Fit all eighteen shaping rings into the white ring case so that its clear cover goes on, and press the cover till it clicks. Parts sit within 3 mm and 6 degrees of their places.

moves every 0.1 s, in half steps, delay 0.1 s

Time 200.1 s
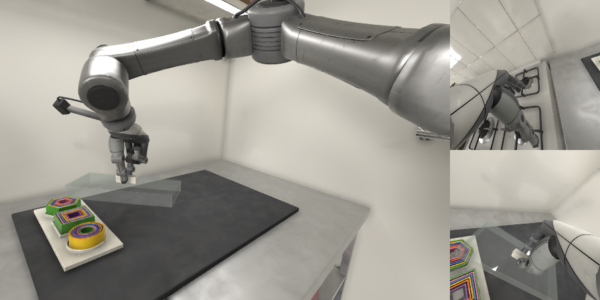C514 R448555385500600500511500599003t516538634i517564635m507548568r489547560e524471374 L413520283500600500595500470104t509510633i525388635m507387635r489387631e439499190

R470496460502534500500t502520493
R470496460502536500500t502520493
R468498460500536500500t502520493
R468498460500534500500t502520493
R469498458500534500500t502520493
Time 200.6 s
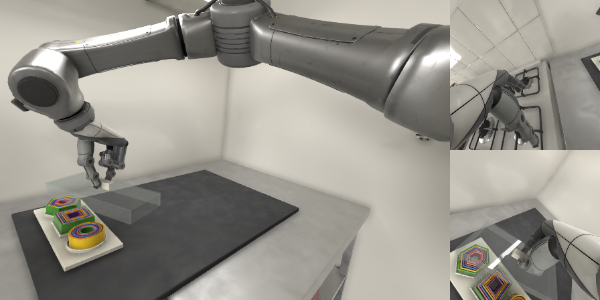C514 R438556373500600500547500588003t516538634i517564635m507548568r489547560e505477362 L413520283500600500595500470104t509510633i525388635m507387635r489387631e439499190

R471498458500534500500t502520492
R474500463500532500500t502520492
R481504472500524500500t502520493
R489504482500514500500t502520493
R497500491502506500500t502520493
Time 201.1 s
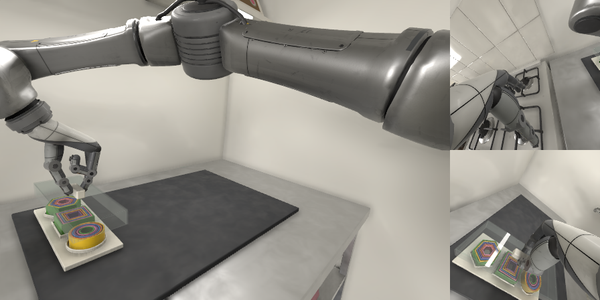C514 R430556364500600500569500572003t516538634i517564635m507548568r489547560e495483352 L413520283500600500595500470104t509510633i525388635m507387635r489387631e439499190

R503498496t502520493
R502498498500500502500t502520492
R502498498t502520492
Rt502520493
R502502500t502520493
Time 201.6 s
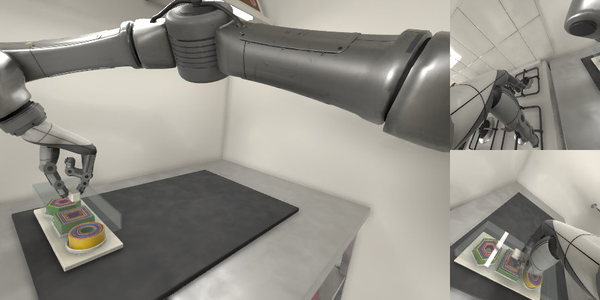C514 R430557364500600500571500571003t516538633i517564635m507548568r489547560e494483352 L413520283500600500595500470104t509510633i525388635m507387635r489387631e439499190

R500508502498502500500t502520493
R500514500t502520493
R502518498t502520493
R503518496t502520492
R503518496t502520492
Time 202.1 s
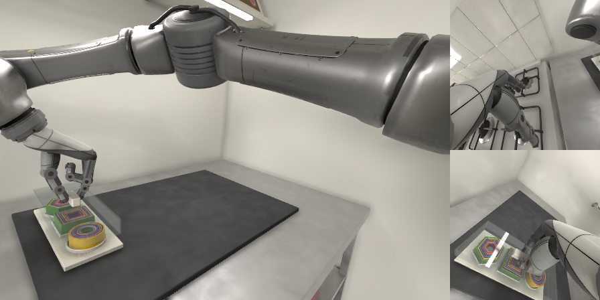C514 R429560364500600499571501570003t516538634i517564635m507548568r489547560e494486352 L413520283500600500595500470104t509510633i525388635m507387635r489387631e439499190

R502514498t502520493
R502508498t502520493
R503502496t502520493
Rt502520493
Rt502520492
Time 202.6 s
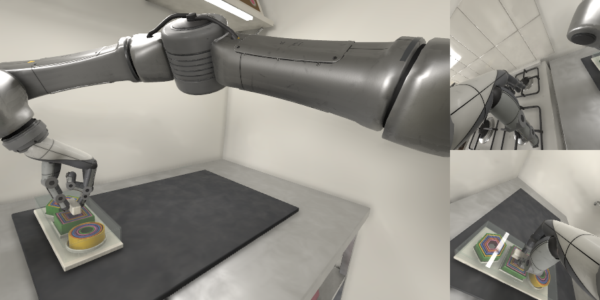C514 R429564364500600499571501570003t516538634i517564635m507548568r489547560e493488352 L413520283500600500595500470104t509510633i525388635m507387635r489387631e439499190

R502496498t502520492
Rt502520493
Rt502520493
Rt502520493
R504496499t502520493
Rt502520493
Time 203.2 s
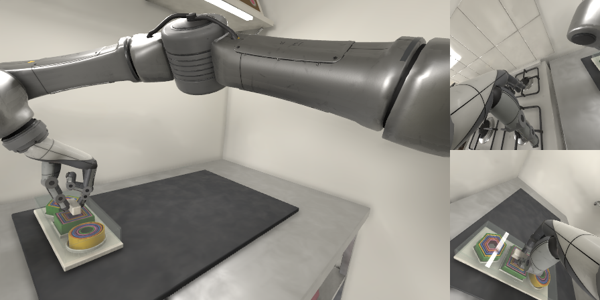C514 R429564364500600499571501570003t516538634i517564635m507548568r489547560e493488352 L413520283500600500595500470104t509510633i525388635m507387635r489387631e439499190

Rt502520492
Rt502520492
Rt502520493
R502498498t502520493
R501502496t502520493
R501506496t502520493
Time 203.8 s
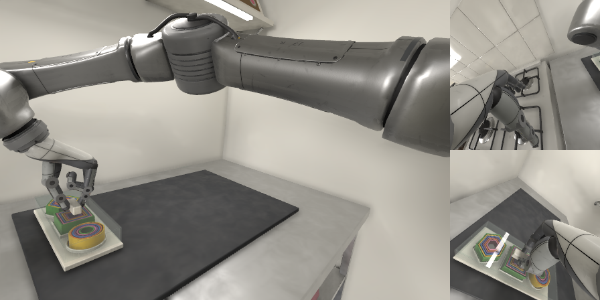C514 R430564364500600499571501570003t516537634i517564635m507548568r489547560e493488352 L413520283500600500595500470104t509510633i525388635m507387635r489387631e439499190

R502508498t502520492
R502510498t502520493
R502514498t502520493
R502518498t502520493
R502520498t502520493
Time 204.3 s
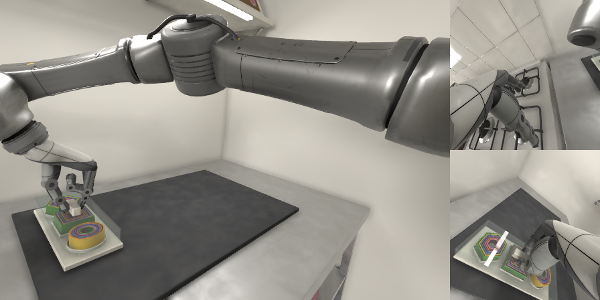C514 R429565364499600500571501570002t517538633i517564635m507548568r489547560e493489352 L413520283500600500595500470104t509510633i525388635m507387635r489387631e439499190

R502522498t502520493
Rt502520493
Rt502520493
Rt502520493
Rt502520493
R502512500t501510497i502490497
R502498500t500499500i500499500
R502492500i500501500
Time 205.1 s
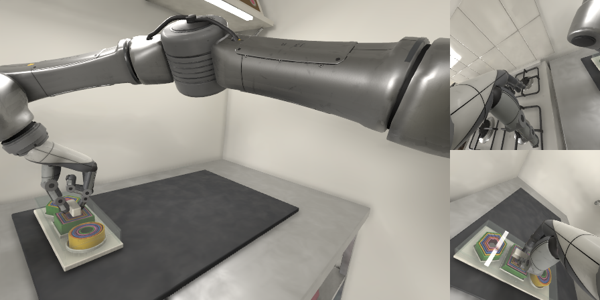C514 R429565364500600500571501570003t517538633i517564635m507548568r489547560e493489352 L413520283500600500595500470104t509510633i525388635m507387635r489387631e439499190

hold
Rt500500499
Ri500501500
R503490496t499496500i499505500m500500501
R503482496t498490501i499509500m500500502r500498505
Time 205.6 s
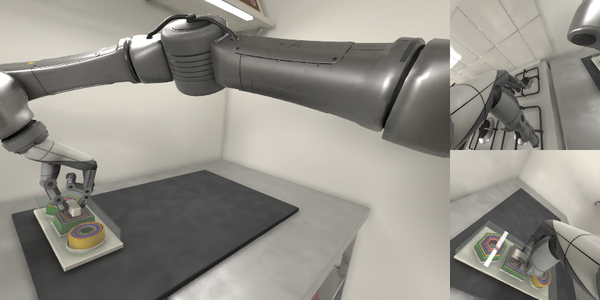C514 R429565364500600499571501570007t516535633i517567635m507548568r489547560e493488352 L413520283500600500595500470104t509510633i525388635m507387635r489387631e439499190

R502464498t499495501i499504500
R502442498t499495500i500504500m500499507r500499506e502470490
R511426494t499495500i500506500m500500505r500499505
R522414488t499491500i500509500m500499506r500499505
R538416482t498490500i500510500m500501504e527442507
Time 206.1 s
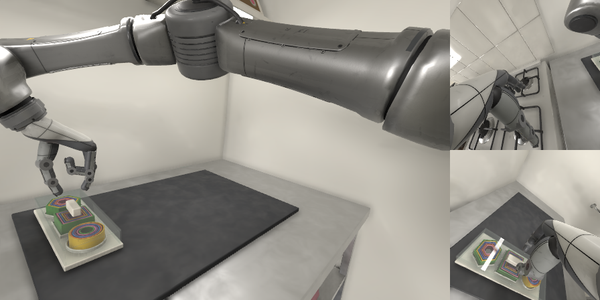C514 R431551363500600499571501570022t514525634i516577635m507548574r489544569e497477353 L413520283500600500595500470104t509510633i525388635m507387635r489387631e439499190

R557430476500500500500t498489500i500511500m500499505e537432511
R570452470t498489500i500511500r500500501e543434512
R575472468t498489500i500511500e542452515
R568488471t498489500i500510500e534472516
R555496475t498489500i500510500
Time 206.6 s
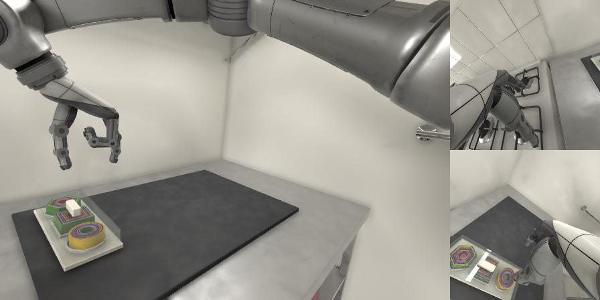C514 R445537357498600500571501571045t512509634i516593635m507547580r489544571e508463357 L413520283500600500595500470104t509510633i525388635m507387635r489387631e439499190

R540498481t498490500i500510500
R527500486t498490499i500510499
R516500493t499492499i500508499
hold
R503498496
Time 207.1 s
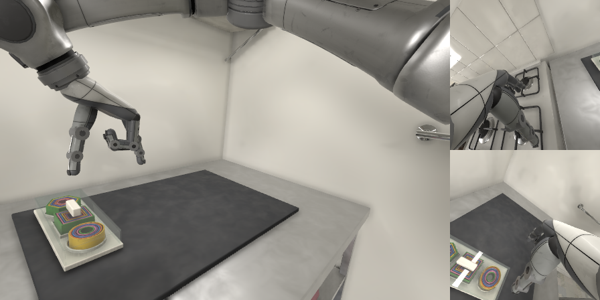C514 R455537353499600500571501570071t509492633i516611635m507547580r489544571e513459360 L413520283500600500595500470104t509510633i525388635m507387635r489387631e439499190

hold
hold
hold
hold
hold
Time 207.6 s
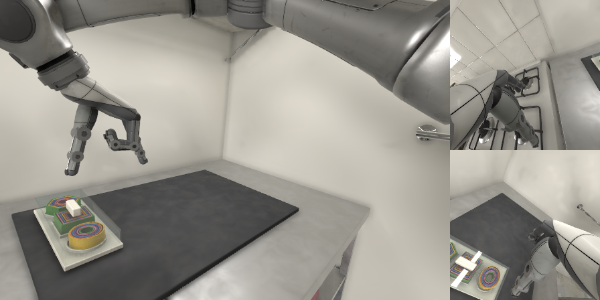C514 R455537353499600499571501570073t509490633i516612634m507547580r489544571e513460360 L413520283500600500595500470104t509510633i525388635m507387635r489387631e439499190

hold
hold
hold
hold
hold
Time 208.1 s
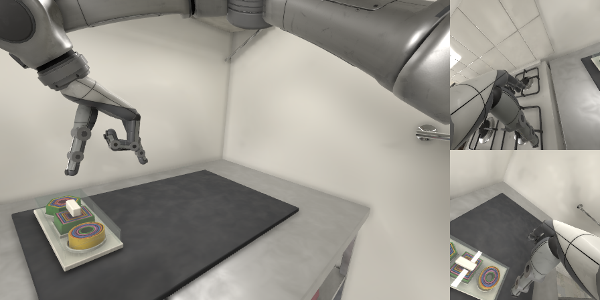C514 R455537353499600499571501570073t509490633i516612634m507547580r489544571e513460360 L413520283500600500595500470104t509510633i525388635m507387635r489387631e439499190

done
